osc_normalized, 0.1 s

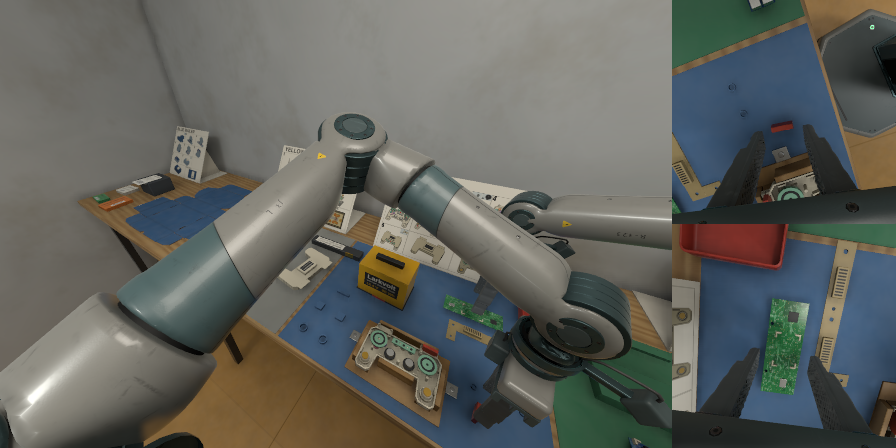R 615 -169 63, 0 0 -100, -99 16 0, 59. L 375 -158 68, 0 0 -100, -93 36 0, 47. Base. Camera 138 31 545, 77 31 -56, 38 -93 0

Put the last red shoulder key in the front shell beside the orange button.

[0.000, 0.000, 0.000, 0.000, 0.000, 0.000, 0.08, 0.004, -0.006, -0.034, 0.000, 0.001, 0.014, 0.27, 0.000, 0.000, 0.000]
